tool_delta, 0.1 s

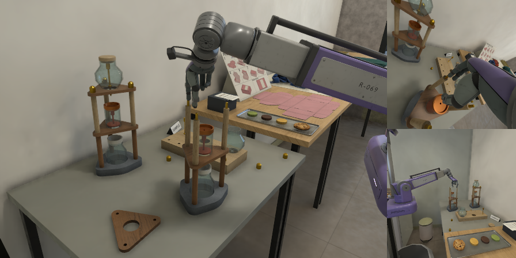R 4 260 815, -1 100 2, -15 -2 99, 44, tips 15 18 122, 24 77 122, 6 77 123, -9 31 78, -18 32 70. Base. Camera 587, 1 40 92, 100 -2 0

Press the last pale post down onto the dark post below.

R502499486502499500501t500500500i501501501m500500500r500500498l500500501 B500500500
